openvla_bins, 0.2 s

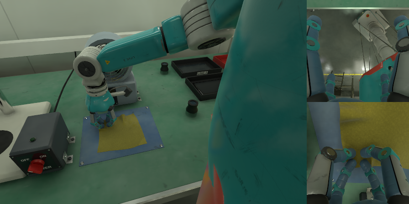R -163 69 554, -1 79 61, -45 54 -71, 14, tips 0 -14 121, 14 0 122, 0 14 122, -12 0 122. L -224 -147 -13, 0 79 62, 50 -53 68, 126, tips 0 73 123, 73 0 123, 0 -73 123, -73 0 123. Camera 408, 0 -79 -62

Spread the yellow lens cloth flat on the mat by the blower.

127 129 128 128 128 128 42 128 128 128 128 128 128 128 128 128 128 128 128 128 128 128 128 128 128 255 128 128 128 128 128 128 128 128 128 128 128 128
